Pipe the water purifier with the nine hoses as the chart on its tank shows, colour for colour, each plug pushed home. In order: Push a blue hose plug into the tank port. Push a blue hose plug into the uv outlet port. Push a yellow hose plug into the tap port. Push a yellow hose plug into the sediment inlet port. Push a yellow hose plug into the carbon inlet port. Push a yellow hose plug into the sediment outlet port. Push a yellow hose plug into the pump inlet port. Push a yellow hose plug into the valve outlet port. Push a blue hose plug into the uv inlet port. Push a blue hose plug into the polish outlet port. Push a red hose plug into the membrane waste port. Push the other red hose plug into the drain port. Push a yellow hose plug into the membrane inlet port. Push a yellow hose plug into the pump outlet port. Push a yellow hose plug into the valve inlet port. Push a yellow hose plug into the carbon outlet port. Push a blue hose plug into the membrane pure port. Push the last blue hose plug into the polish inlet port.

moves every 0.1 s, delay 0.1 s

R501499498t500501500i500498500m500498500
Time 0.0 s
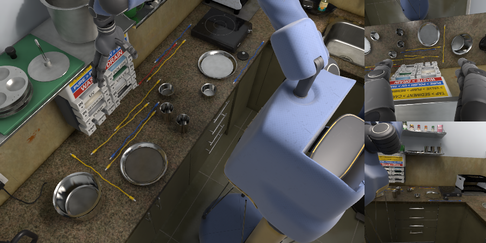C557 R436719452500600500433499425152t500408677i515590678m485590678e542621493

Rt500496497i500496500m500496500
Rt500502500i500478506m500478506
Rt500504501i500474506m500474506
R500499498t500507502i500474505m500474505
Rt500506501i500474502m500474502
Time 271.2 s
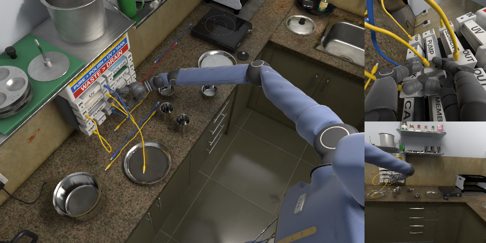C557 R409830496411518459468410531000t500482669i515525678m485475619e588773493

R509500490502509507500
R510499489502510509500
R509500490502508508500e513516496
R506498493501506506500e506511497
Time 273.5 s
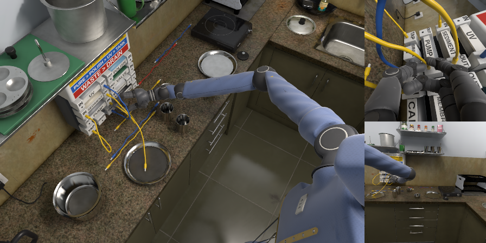C557 R410831493404506474485406531000t500492669i515508673m485475619e593781491

Rt500519489i500481491
R490498506t500522487i500481490
R496497503t500526485
R502496500
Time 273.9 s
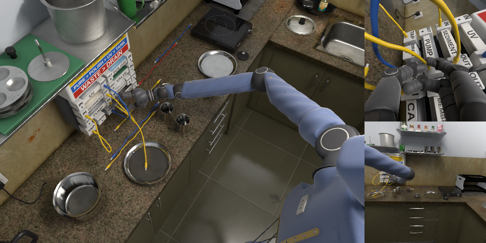C557 R410831493404506474485406531000t500494667i515508672m485475619e593781491

R504496499t500525485i500481491
R505494498
Rt500502499
Rt500503496
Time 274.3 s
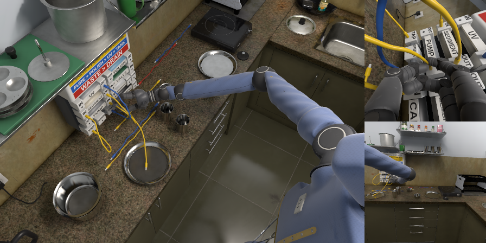C557 R411832493404507475485406531000t500497668i515511673m485475619e596781492

Rt500504495
Rt500505498
R502497499t500498501i500511506
Rt500497501i500520505
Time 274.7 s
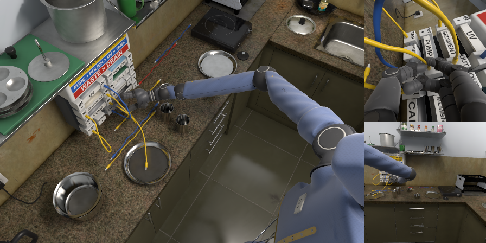C557 R411831493403507475486406531000t500493668i515507673m485475619e596780492

Rt500497501i500519505
Ri500515502
hold
hold
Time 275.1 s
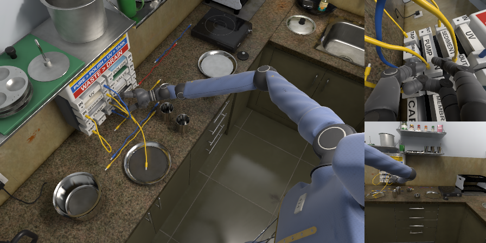C557 R412831493403506475486406531000t500490670i515526678m485475619e596780492

hold
hold
hold
hold
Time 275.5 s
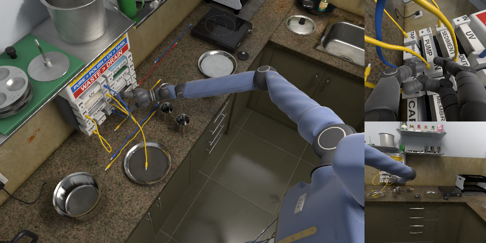C557 R412831493403506475486406531000t500490670i515529678m485475619e596780492

R505499500
R512498503
R522495506
R531493507e523491508
R542497507e531489509
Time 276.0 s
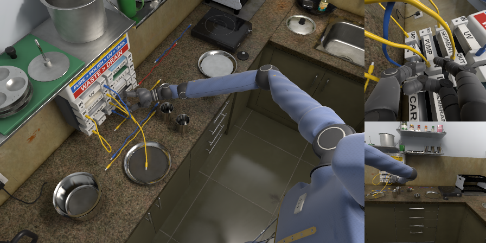C557 R418830495403507475486406531000t500490670i515529678m485475619e604778494

R550501507e537489509
R554503505502499500500e540487509
R553502500505499499500e540482509
R547500487512497496500e536473510
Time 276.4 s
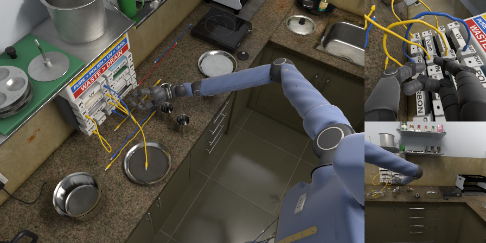C557 R438831498403508475485405529000t500490669i515529678m485475619e622770499

R539498472519495494500e528465511
R533496464523494492500e524466509
R530497461524493491500e521469507
R529497461524491491500e517470506
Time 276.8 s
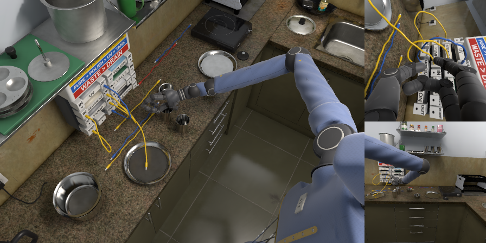C557 R454831487406524474475403502000t500490669i515529678m485475619e634756503

R528498461523489491500
R526497461523488491500
R525497460523487491500
R523497460522486492500
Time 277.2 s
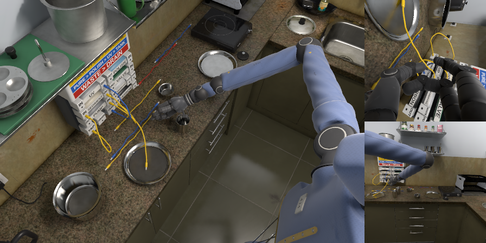C557 R466832471414544473466412466000t500490669i515529678m485475619e639746504

R521499461521485491500
R518499463521484491500
R515500465520482491500
R511501467519481490500
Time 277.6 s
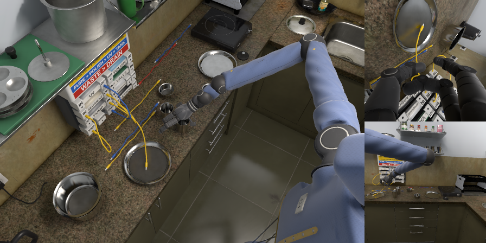C557 R475832455426562472467432435000t500490669i515529678m485475619e638743505

R507501469519480490500
R503502472518479490500
R499504473517478490500
R495505476515478490500
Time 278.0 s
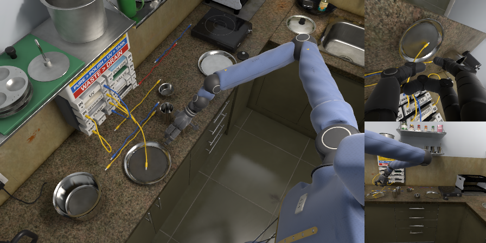C557 R478835444443577472482455412000t500490669i515529678m485475619e624746505

R492506479514477490500e445506496
R489506481513476490500e439505493
R485506483512476490500e436504490
R481509485510475490500
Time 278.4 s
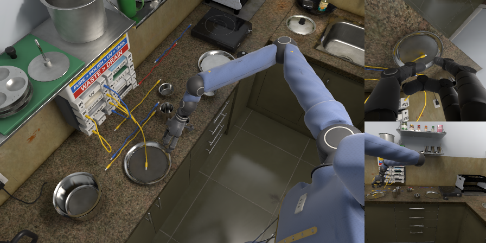C557 R475838436463589473509474404000t500490669i515529678m485475619e601749503

R477509488509475490500
R474511489508474490500
R472511490507474490500e425492475
R471513491505474490500e424480472
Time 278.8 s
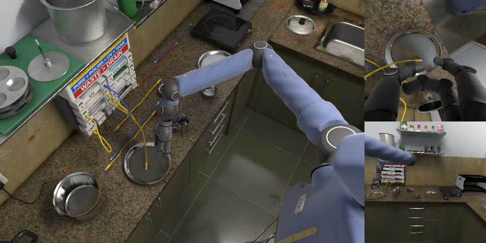C557 R467844431485595474541482411000t500490669i515529678m485475619e573749495

R471514493504474490500e422472467
R472516494502475490500e425471462
R473518494501476490500e427478455
R476520495500478492500e436484454
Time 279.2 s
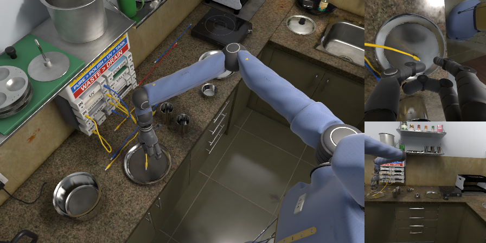C557 R455851429509597476568476431000t500490669i515529678m485475619e543737480

R480523496499481493500e440486452
R487522499499487495500e454489460
R491520499500491497500e468496468
R497516500500495499500e481500480
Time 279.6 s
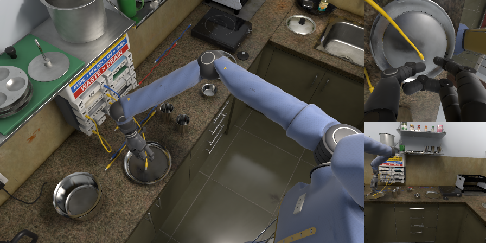C557 R448861428524594477580467450000t500490669i515529678m485475619e524732464

R499510500e488499488
R500503501e493501494
R501502498
hold
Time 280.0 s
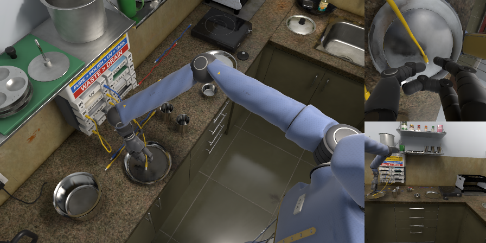C557 R447865428526594478581467453000t500490669i515529678m485475619e522732462

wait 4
R501499499
hold
hold
hold
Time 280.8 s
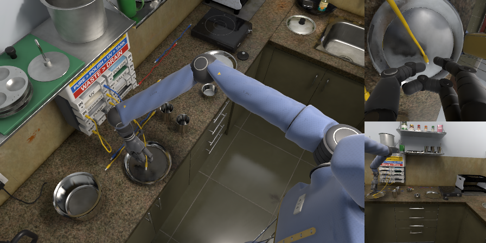C557 R447866428525594478581467452000t500490669i515529678m485475619e522732462

R502501498503500500500
R502504497506499500500
R502509496508499500500
R502512497509499499500
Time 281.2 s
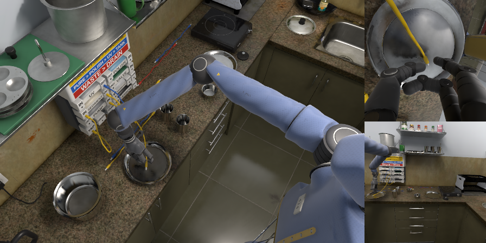C557 R447868428525595485582470451000t500490669i515529678m485475619e520732460

R503513498508500499500
R502511498505500500500
R502507500
R501503500
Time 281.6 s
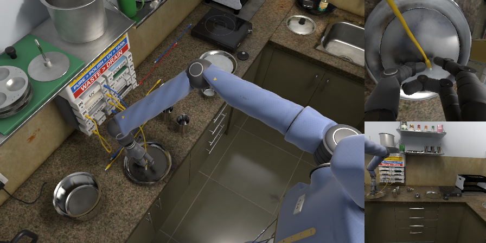C557 R448873428526596492582473449000t500490669i515529678m485475619e517734457

R501500499
hold
hold
hold
Ri500490500
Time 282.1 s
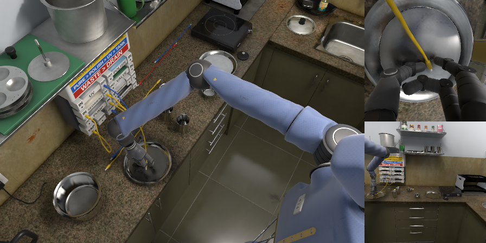C557 R448874428526596492582473449000t500490669i515529678m485475619e517735457

Ri500483498
Ri500483497
Ri500483496
Rt500503496i500482494
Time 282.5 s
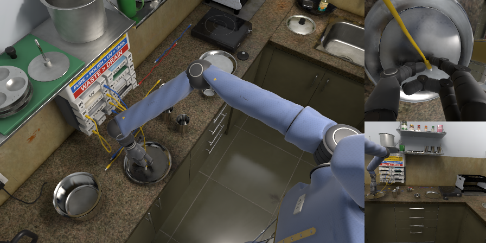C557 R448874428526596492582473449000t500489670i515515677m485475619e517735457

Rt500503496i500481493
Ri500482492
Rt500507495
Rt500512493
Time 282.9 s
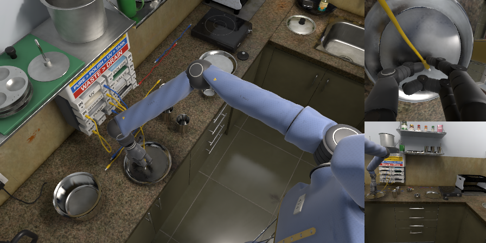C557 R448874428526596492582473449000t500486669i515510676m485475619e517735457

Rt500516492
hold
hold
Rt500500503
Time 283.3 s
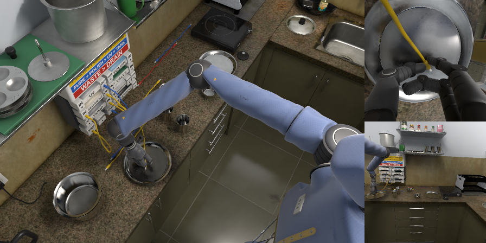C557 R448874428526596492582473449000t500491666i515513678m485475619e517735457

R500496499t500500502
R500491499t500502501
R500482500500502501500t500507496
R501472501500504502500t500510494
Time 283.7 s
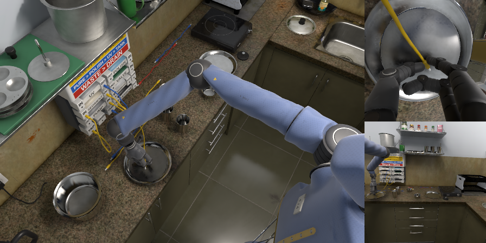C557 R448872428526596492582474449000t500487670i515511677m485475619e518733458

R504463504501508503500t500511494
R506454505501512504500e521478525
R507448508500516505500e529474531
R509446509499518506500
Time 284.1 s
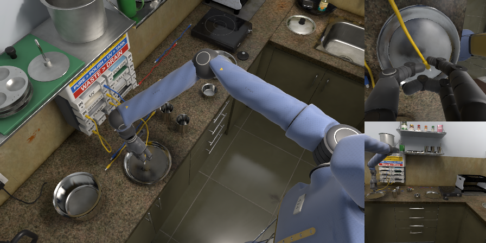C557 R449856430519598490575479438000t500490668i515512677m485475619e529723469

R510447510499520506500
R510448510498521506500
R510449511497522505500
R511450511496521505500e543487527
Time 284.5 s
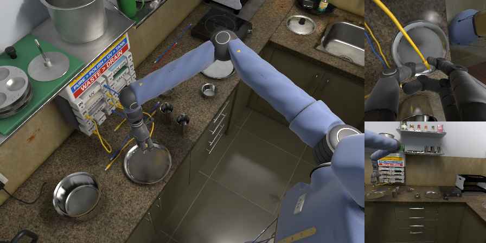C557 R452834435506599484555484418000t500490668i515512677m485475619e547715484

R510451511496522505500
R509453512495523505500
R508456514493523505500
R506459517492524505500
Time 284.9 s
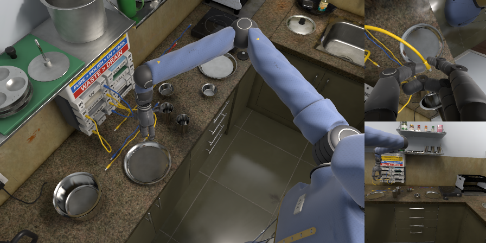C557 R456814440492597478527481406000t500490668i515512677m485475619e567711494

R504465518492524505500e541501517
R502471520491525505500e540504515
R499476522489525505500e540508514
R497482523488524504500
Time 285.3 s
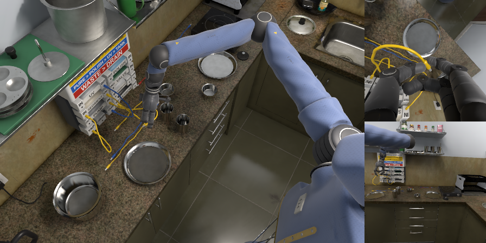C557 R457800449476593472494470405000t500490668i515512677m485475619e584712501

R494488525487523504500
R491494527486523504500
R489500528486523503500
R487505529485522503500
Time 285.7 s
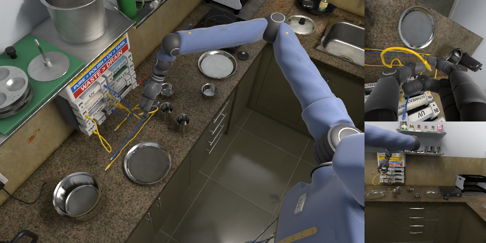C557 R453796460461585466466452419000t500490668i515512677m485475619e596719504

R484511531484521503500
R482516532483520503500
R480517533483520503500e507521502
R479518534483519502500e503519499
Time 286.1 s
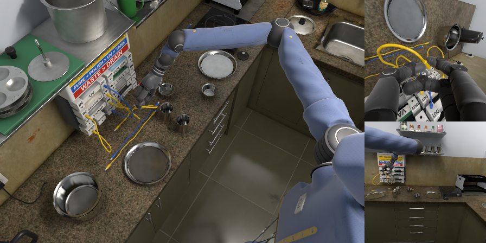C557 R445801474447575460447434447000t500490668i515512677m485475619e601727505

R477517534483518502500e496520499
R474517534483516502500
R472513531485513502500
R473510528488510501500
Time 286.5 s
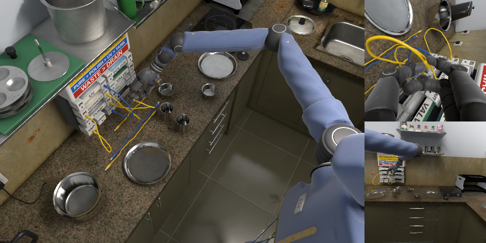C557 R435808489436564457438424479000t500490668i515512677m485475619e597734504

R475507523491508501500
R478504518495505501500
R484502511498503501500
R489498507
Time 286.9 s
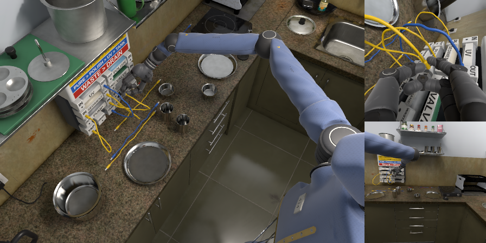C557 R424812499432558455438422493000t500490668i515512677m485475619e589739501

R494498503500501500500
hold
hold
hold
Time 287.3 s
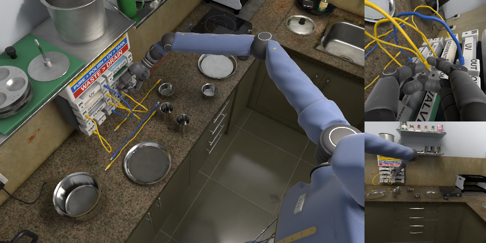C557 R422812501431558456438422495000t500490668i515512677m485475619e587739501

hold
R500498498
hold
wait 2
R498497501500500501500
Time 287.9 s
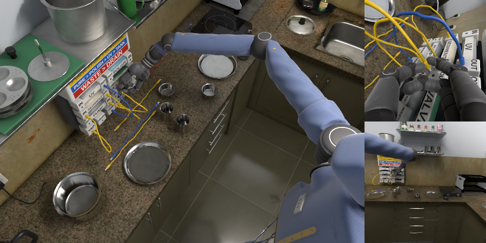C557 R422812500431558456438422495000t500490668i515512677m485475619e587739501

R495497504
R492498505500499501500
R491498505500499502500
R493499503
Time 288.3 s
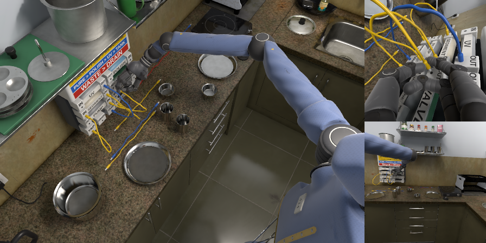C557 R418812503431556455439421494000t500490668i515512677m485475619e583740500

R497499502
R498499499501501500500
R498499499
R498499499
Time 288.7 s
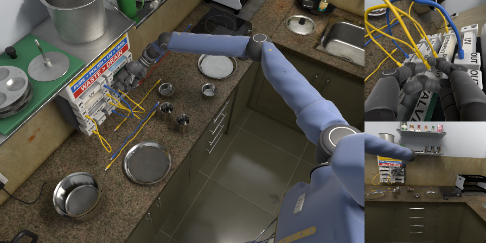C557 R417812504430556456439421494000t500490668i515512677m485475619e581740499

R499498499
hold
R500498499
hold
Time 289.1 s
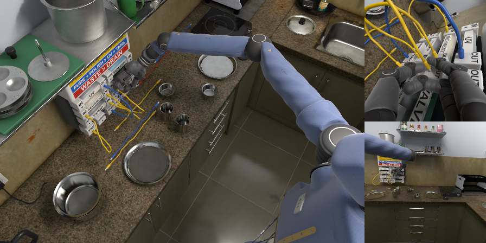C557 R416812504430556456439421494000t500490668i515512677m485475619e581740499

hold
hold
hold
hold
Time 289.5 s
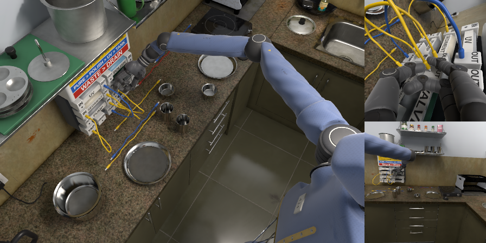C557 R416812504430557456439421494000t500490668i515512677m485475619e581740499

hold
hold
hold
hold
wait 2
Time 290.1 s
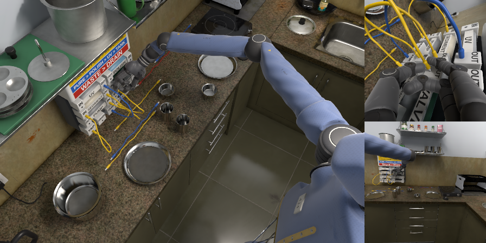C557 R416812504430556456439421494000t500490668i515512677m485475619e581740499

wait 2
R500497499
R498497500
R497497501500499500500e486499495
R496498502e486498494
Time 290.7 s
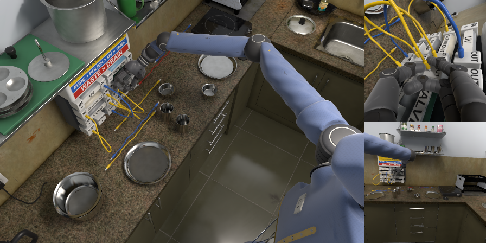C557 R416812504431557456439421494000t500490668i515512677m485475619e579740498

R495498502
R495499502
hold
R498498501
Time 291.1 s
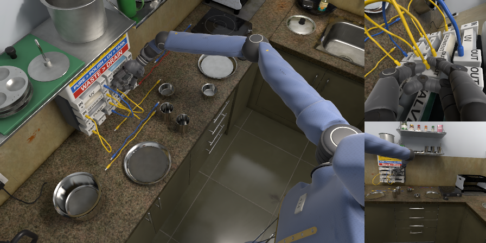C557 R415812505431556455439421494000t500490668i515511677m485475619e577739498

hold
hold
hold
Rt500491501i500508500
Rt500484503i500511499
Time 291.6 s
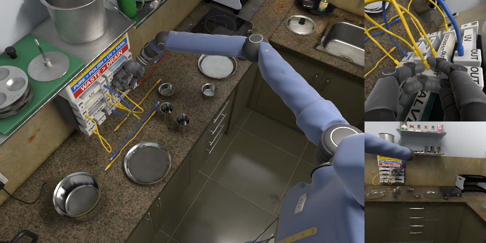C557 R415812505431556455439421494000t500489668i515511677m485475619e577739498

Rt500485500i500510498
Rt500493501i500513500
Rt500503501i500508502m500501500
Rt500507501i500511505
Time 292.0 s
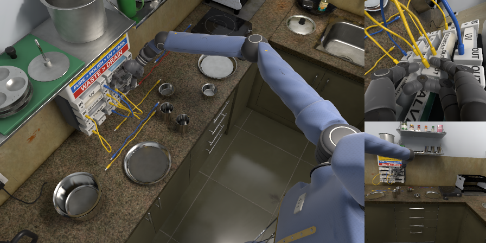C557 R414812506430556455440421494001t500475669i515521675m485474619e577739498

hold
Rt500503500i500509504
hold
Ri500505501
Ri500503499
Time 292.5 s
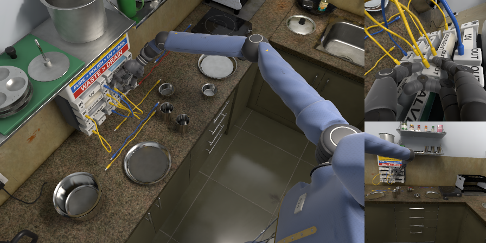C557 R414812506430556455440420494000t500481670i515526679m485475619e577739498

Ri500500497
R500498498500501500500i500500496
R503499496502505504500i500500496
R507500493504509508500i500502499m500499500
R513501491506513513500i500503502
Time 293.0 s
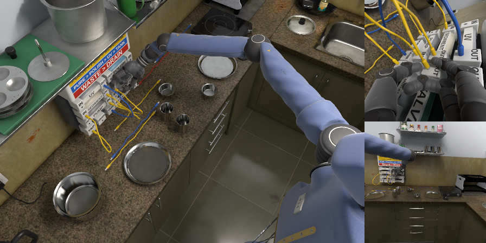C557 R415812505425554462444417495000t500481670i515524675m485475619e585742500

R514500489507515517500t500501500i500501503
R513499491506514517500
R509498492504510513500
R504499495501505507500
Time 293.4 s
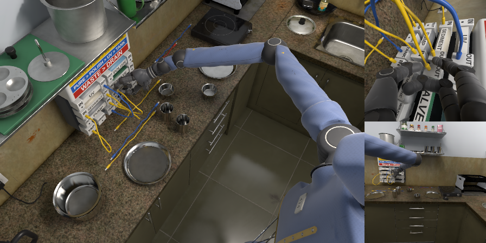C557 R419812502410539481461408496000t500482670i515525678m485474619e603750503

R501500497500502503500
hold
hold
hold
